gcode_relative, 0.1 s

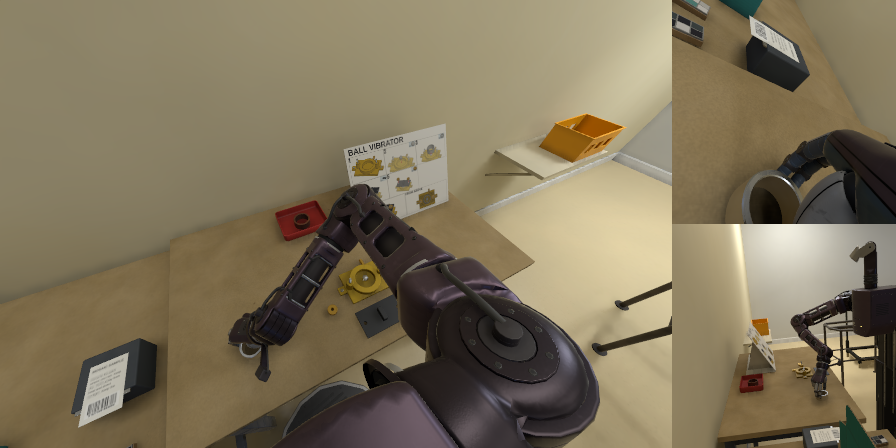R 351 44 33, 0 0 -100, 71 71 0, 52, tips 13 7 104, 20 73 105, 5 72 105, -8 34 49, -18 34 44. Base. Head -34 49. Camera 116 -46 641, 54 -37 -75, -56 -83 0

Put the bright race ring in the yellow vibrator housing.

G91 G1 X0.8 Y-1.4 Z19.4 A0.0 B0.1 C1.3 S37.4
